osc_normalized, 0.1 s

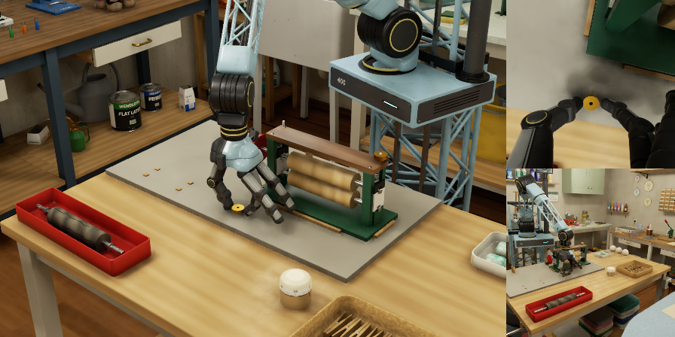R 677 193 38, 0 1 -100, -45 89 1, 30, tips 0 -26 176, 30 124 157, 0 28 179, -30 125 157. Base. Camera 1444 1497 936, -47 -75 -47, -84 54 -2

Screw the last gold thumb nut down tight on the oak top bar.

[0.000, 0.000, 0.000, 0.000, 0.000, 0.000, 0.89, 0.000, 0.031, -0.010, 0.000, -0.016, 0.013, 0.000, -0.043, -0.015, 0.000, -0.016, 0.013, 0.000, 0.000, 0.000]
